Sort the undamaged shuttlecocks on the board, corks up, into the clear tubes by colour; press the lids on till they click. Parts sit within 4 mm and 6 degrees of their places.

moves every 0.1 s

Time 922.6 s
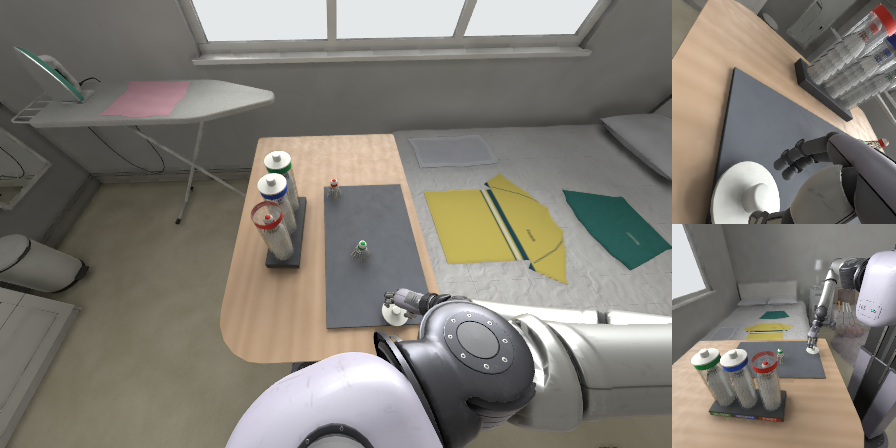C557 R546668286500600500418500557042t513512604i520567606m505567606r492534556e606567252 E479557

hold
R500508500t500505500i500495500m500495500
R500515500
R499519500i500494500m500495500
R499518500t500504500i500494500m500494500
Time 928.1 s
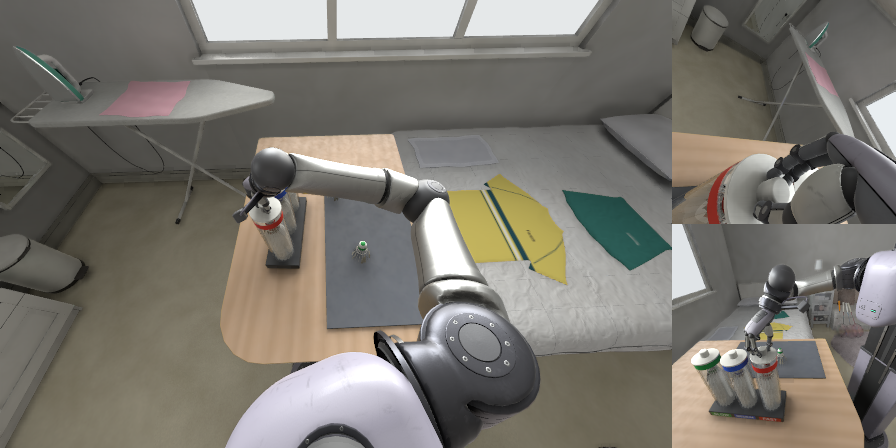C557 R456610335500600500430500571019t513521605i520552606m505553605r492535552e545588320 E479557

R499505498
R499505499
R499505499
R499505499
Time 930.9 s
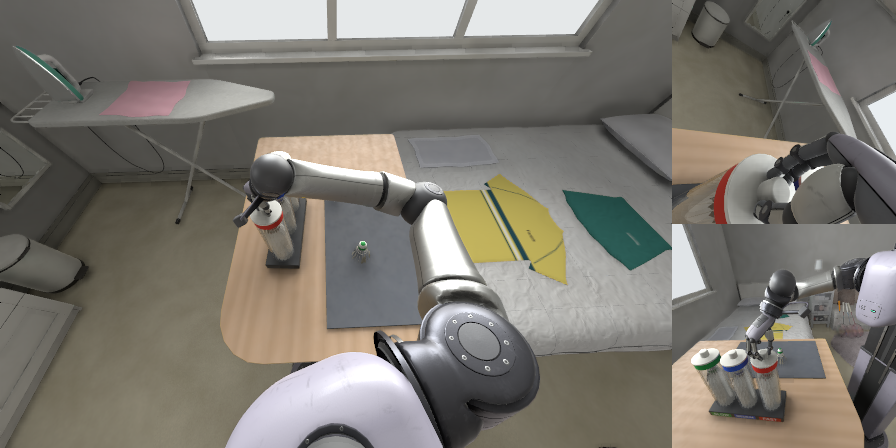C557 R456612334502600500430501571019t513521605i520552606m505553605r492535552e544589319 E479557

R499490499
R499494499
hold
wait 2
R500500498501500500500
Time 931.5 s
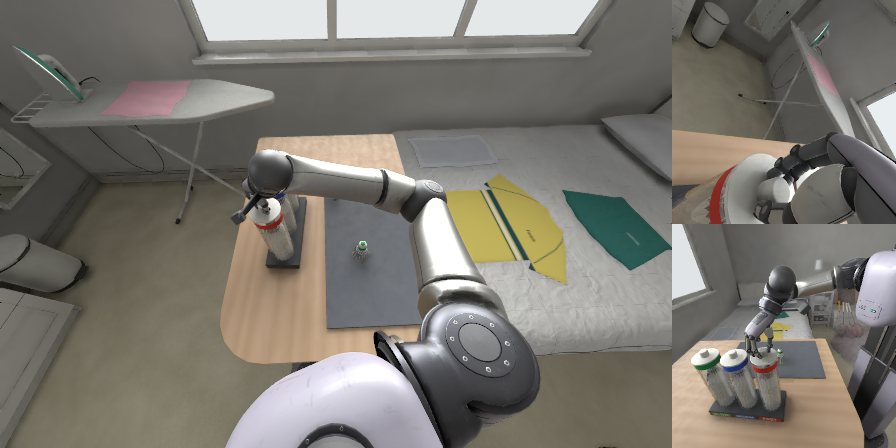C557 R456611334502600500430501571019t513521605i520552606m505553605r492535552e544588320 E479557

R500500498502500500500
R500502498
R499504498
R499505498
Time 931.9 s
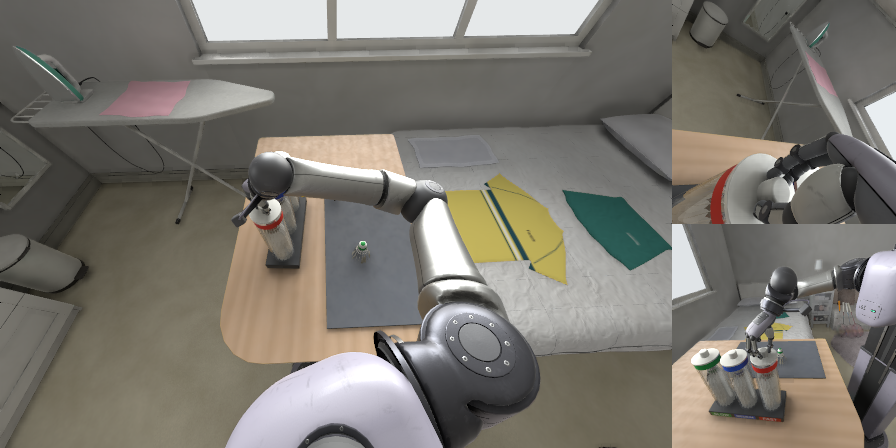C557 R456611334502600502430500571019t513521605i520552606m505553605r492535552e544588320 E479557

R499505499
hold
hold
hold
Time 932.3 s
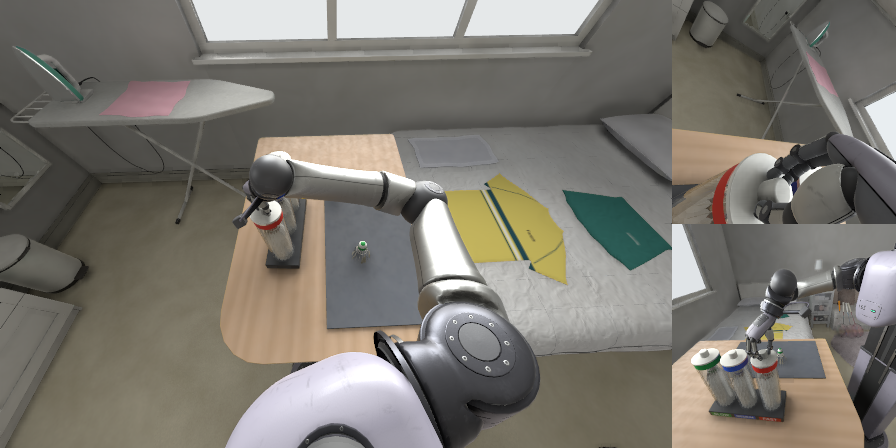C557 R455612334501600502430500572019t513521605i520552606m505554605r492535552e544589320 E479557

hold
R499495498
R499490498
hold
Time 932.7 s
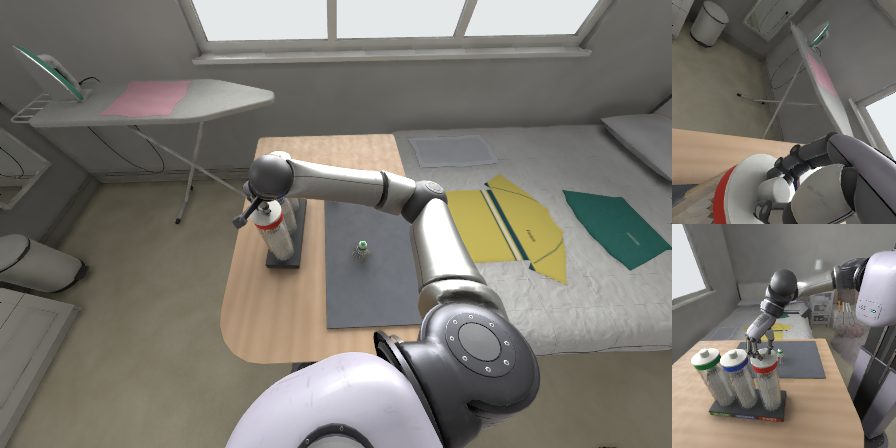C557 R456612334502600502430500571019t513521605i520552606m505553605r492535552e544588320 E479557

hold
R500498499
hold
hold
hold
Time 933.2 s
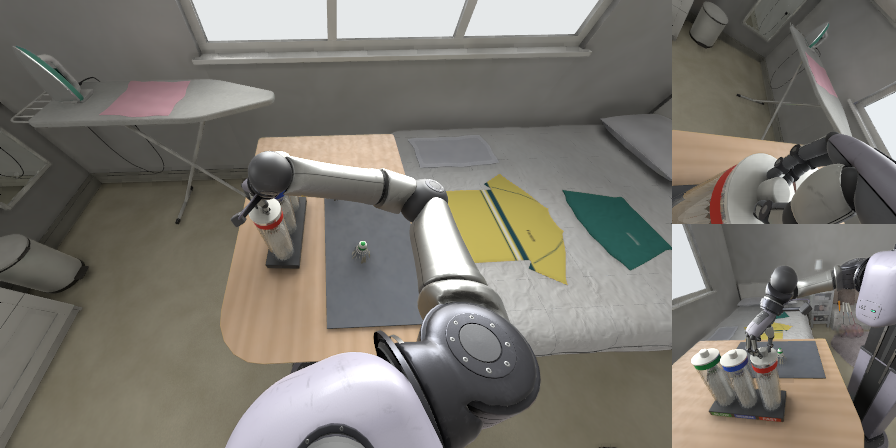C557 R456610334502600502430500571019t513521605i520552606m505553605r492535552e544588320 E479557

R499500499
R500501500
R500503500
R500504500
R499505499
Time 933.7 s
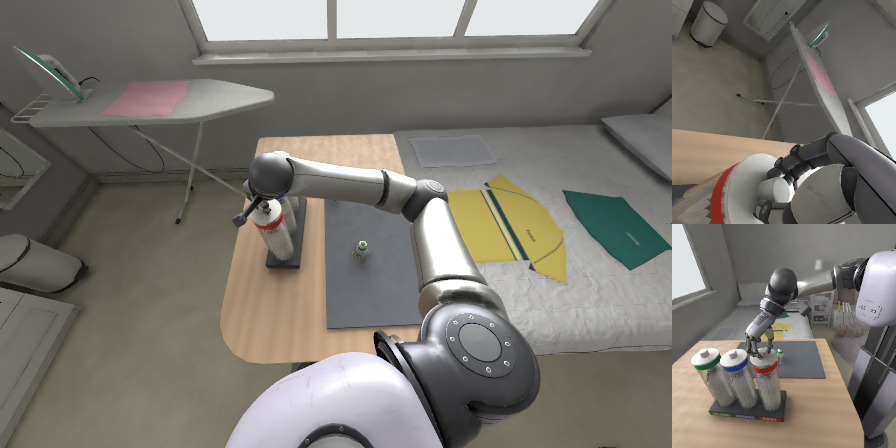C557 R456611334502600502430500571019t513521605i520552606m505553605r492535552e544588320 E479557

R499505499
hold
hold
hold
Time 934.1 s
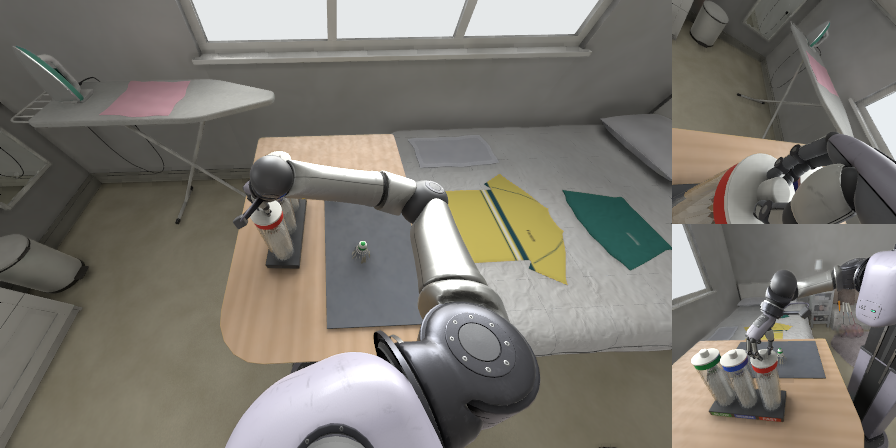C557 R456613334502600502430500571019t513521605i520552606m505553605r492535552e545588320 E479557

hold
R500506499
R500513499e501510497
R499518499e502511497
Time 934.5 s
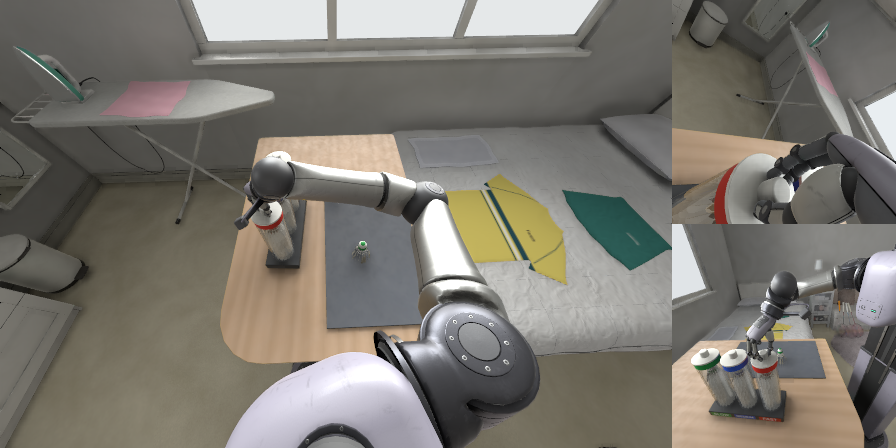C557 R456614335501600503430499572019t513521605i520552606m505553605r492535552e545589320 E479557

R499522498e502511497
R499522499e502510497
R499521499
R499515499
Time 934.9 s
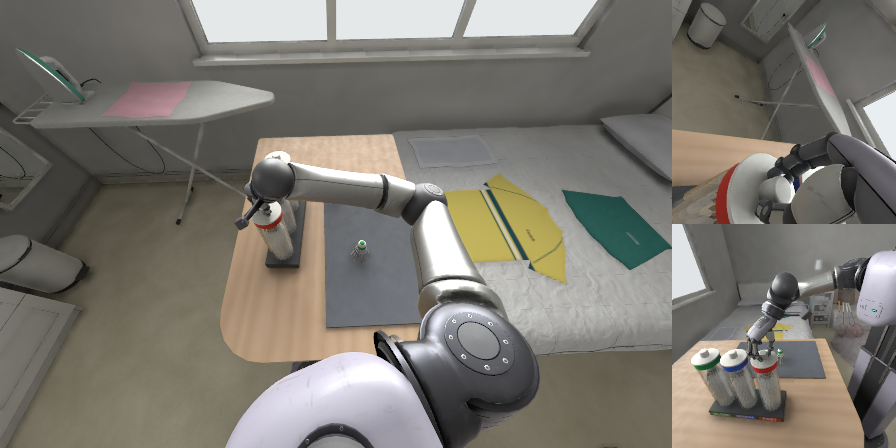C557 R455614335500600503430498572019t513522604i520553606m505554605r492535552e544590321 E479557

R499508499
R499502499
R499497499
R499492499
